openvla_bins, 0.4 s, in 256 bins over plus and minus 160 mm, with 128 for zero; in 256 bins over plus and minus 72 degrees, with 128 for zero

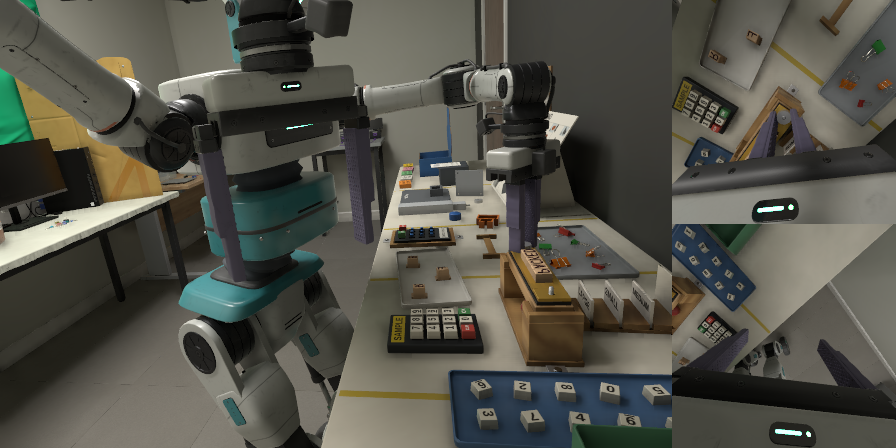R -32 23 414, 11 95 28, -88 23 -42, 128. L 321 31 710, 12 95 29, 84 -25 49, 24. Base. Camera 378, -12 -95 -29

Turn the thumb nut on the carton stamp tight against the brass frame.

128 128 128 128 128 128 255 128 128 128 131 152 135 78 128 128 128
